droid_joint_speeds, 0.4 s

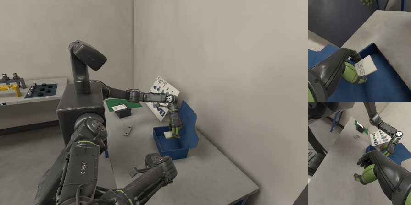R joints 48 99 -63 131 131 -51 -71, 266 -256 966, 0 17 -99, 10 98 17, 31, tips 15 24 124, 21 70 125, 4 70 125, -12 70 122, -28 72 109. L joints 64 23 -60 79 90 -77 -48, 502 20 925, 0 -1 -100, 8 100 -1, 54, tips 14 -10 124, 24 -79 125, 6 -80 126, -10 -42 58, -22 -41 52. Torso joints 430. Base. Camera 96 -727 1569, 30 84 -45, 95 -31 5

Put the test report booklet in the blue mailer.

[0.00, 0.00, 0.00, 0.00, 0.00, 0.00, 0.00, 0.68, 0.000, 0.000, 0.000, 0.000, 0.000, 0.000, 0.000, 0.000, 0.000, 0.000, 0.000, 0.000, 0.000, 0.000, 0.000, -0.06, -0.07, -0.04, -0.04, -0.07, 0.08, -0.01, 0.59, 0.000, 0.000, 0.000, 0.000, 0.000, 0.000, 0.000, 0.000, 0.000, 0.000, 0.000, 0.000, 0.000, 0.000, 0.000, 0.000, 0.000, 0.000, 0.000]
